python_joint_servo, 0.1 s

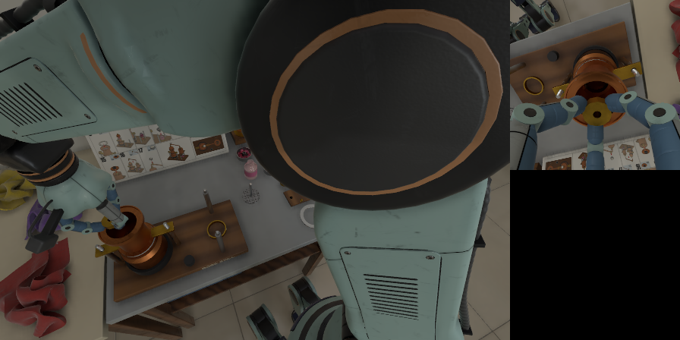R joints -42 10 92 -8 70 11, 352 301 235, 0 0 -100, 84 54 0, 22, tips 0 -18 146, 18 10 146, -15 10 146. Torso joints 184. Base. Camera 42 170 627, 53 -33 -78, -52 -85 0
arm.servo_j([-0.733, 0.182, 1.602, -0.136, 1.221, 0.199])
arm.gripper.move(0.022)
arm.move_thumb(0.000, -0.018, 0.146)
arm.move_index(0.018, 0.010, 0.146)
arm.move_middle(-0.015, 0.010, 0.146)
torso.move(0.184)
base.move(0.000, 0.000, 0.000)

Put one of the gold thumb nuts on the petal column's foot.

arm.servo_j([-0.780, 0.287, 1.460, -0.140, 1.255, 0.332])
arm.gripper.move(0.007)
arm.move_thumb(0.000, 0.001, 0.136)
arm.move_index(-0.007, -0.006, 0.129)
arm.move_middle(0.010, -0.003, 0.129)
